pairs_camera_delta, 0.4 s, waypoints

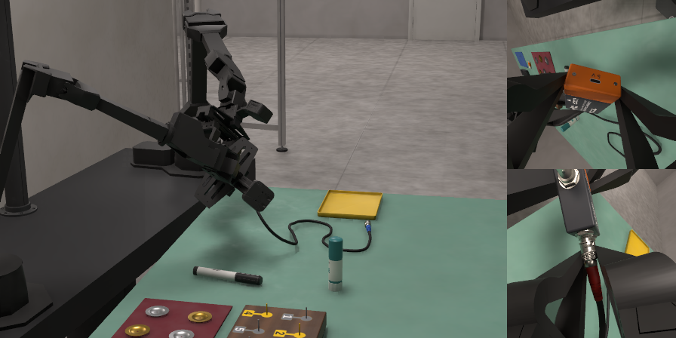R -39 30 1731, 16 25 95, 63 -77 10, 10. L -85 -9 1795, -19 89 -42, 52 45 72, 50. Camera 628, -2 -96 -28

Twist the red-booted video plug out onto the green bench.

R: position x=+0 y=-3 z=+0 rotation rx=+9.5 ry=+6.4 rz=-11.2 grip=-4 | L: position x=-3 y=+3 z=+1 rotation rx=-9.5 ry=-6.0 rz=+10.5 grip=-5
